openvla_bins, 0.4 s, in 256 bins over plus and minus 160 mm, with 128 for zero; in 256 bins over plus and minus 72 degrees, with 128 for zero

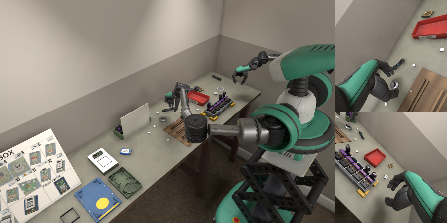R 477 -198 1554, 0 78 62, -86 -32 40, 25, tips 14 27 124, 24 67 125, 7 67 126, -10 40 66, -22 39 59. L 33 -27 1421, -9 81 58, 37 56 -74, 43, tips 15 -18 124, 24 -75 125, 7 -76 125, -10 -40 66, -21 -40 59. Base. Camera 964, 0 -78 -62

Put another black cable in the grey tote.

144 130 138 128 126 127 68 128 128 128 128 128 128 128 128 128 128 128 128 128 128 128 103 110 186 126 122 129 114 128 128 128 128 128 128 128 128 128 128 128 128 128 128 128 128 128 128
